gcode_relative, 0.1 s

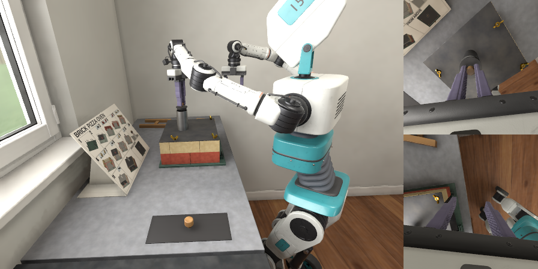R 463 -131 257, 0 0 -100, -91 -41 0, 70. L 585 161 266, 0 0 -100, 17 -98 0, 18. Base. Camera -166 913 521, 59 -71 -37, -78 -63 -3

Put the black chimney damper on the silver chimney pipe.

T2 G91 G1 X0.0 Y-0.1 Z-1.5 A0.0 B0.0 C0.0 S0.2
